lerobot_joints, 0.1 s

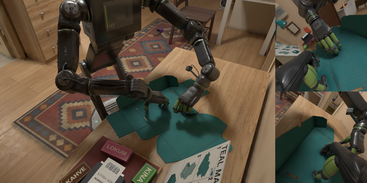R joints 48 29 -61 88 78 -65 -41, 465 -41 17, -4 0 -100, 8 100 0, 69, tips 16 5 124, 21 83 125, 3 95 124, -12 90 122, -28 92 108. L joints 62 22 -73 57 110 -58 -72, 564 46 24, 1 -17 -99, -4 99 -17, 31, tips 17 -15 107, 16 -78 107, 6 -44 74, -10 -40 66, -22 -39 59. Torso joints 401. Base. Camera 1005 -491 752, -62 41 -67, 57 82 -3
{"right_j1.pos": 47.7, "right_j2.pos": 28.6, "right_j3.pos": -61.1, "right_j4.pos": 87.7, "right_j5.pos": 78.3, "right_j6.pos": -64.6, "right_j7.pos": -41.0, "right_grip.pos": 72, "right_thumb_x.pos": 16.2, "right_thumb_y.pos": 5.0, "right_thumb_z.pos": 124.3, "right_index_x.pos": 20.9, "right_index_y.pos": 82.8, "right_index_z.pos": 125.2, "right_middle_x.pos": 3.0, "right_middle_y.pos": 95.0, "right_middle_z.pos": 123.9, "right_ring_x.pos": -12.4, "right_ring_y.pos": 90.4, "right_ring_z.pos": 121.7, "right_little_x.pos": -27.5, "right_little_y.pos": 91.9, "right_little_z.pos": 108.3, "left_j1.pos": 62.0, "left_j2.pos": 22.4, "left_j3.pos": -73.2, "left_j4.pos": 57.0, "left_j5.pos": 109.6, "left_j6.pos": -57.9, "left_j7.pos": -72.2, "left_grip.pos": 32, "left_thumb_x.pos": 16.9, "left_thumb_y.pos": -15.1, "left_thumb_z.pos": 107.2, "left_index_x.pos": 16.0, "left_index_y.pos": -77.6, "left_index_z.pos": 107.2, "left_middle_x.pos": 6.1, "left_middle_y.pos": -43.6, "left_middle_z.pos": 74.3, "left_ring_x.pos": -10.0, "left_ring_y.pos": -40.1, "left_ring_z.pos": 65.7, "left_little_x.pos": -21.6, "left_little_y.pos": -39.4, "left_little_z.pos": 59.2, "t1.pos": 400.6, "forward.pos": 0.0, "left.pos": 0.0, "turn_left.pos": 0.0}

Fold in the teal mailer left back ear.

{"right_j1.pos": 47.4, "right_j2.pos": 27.8, "right_j3.pos": -62.4, "right_j4.pos": 85.9, "right_j5.pos": 77.1, "right_j6.pos": -65.1, "right_j7.pos": -41.2, "right_grip.pos": 74, "right_thumb_x.pos": 15.1, "right_thumb_y.pos": 6.0, "right_thumb_z.pos": 124.4, "right_index_x.pos": 21.0, "right_index_y.pos": 88.0, "right_index_z.pos": 125.9, "right_middle_x.pos": 4.0, "right_middle_y.pos": 94.1, "right_middle_z.pos": 125.4, "right_ring_x.pos": -12.4, "right_ring_y.pos": 90.2, "right_ring_z.pos": 121.7, "right_little_x.pos": -27.4, "right_little_y.pos": 92.2, "right_little_z.pos": 108.2, "left_j1.pos": 60.6, "left_j2.pos": 20.0, "left_j3.pos": -72.8, "left_j4.pos": 53.3, "left_j5.pos": 109.3, "left_j6.pos": -57.2, "left_j7.pos": -74.6, "left_grip.pos": 31, "left_thumb_x.pos": 15.7, "left_thumb_y.pos": -15.4, "left_thumb_z.pos": 107.1, "left_index_x.pos": 16.0, "left_index_y.pos": -77.6, "left_index_z.pos": 107.2, "left_middle_x.pos": 6.1, "left_middle_y.pos": -43.6, "left_middle_z.pos": 74.2, "left_ring_x.pos": -10.0, "left_ring_y.pos": -40.1, "left_ring_z.pos": 65.6, "left_little_x.pos": -21.1, "left_little_y.pos": -39.6, "left_little_z.pos": 59.4, "t1.pos": 400.1, "forward.pos": 0.0, "left.pos": 0.1, "turn_left.pos": 0.0}
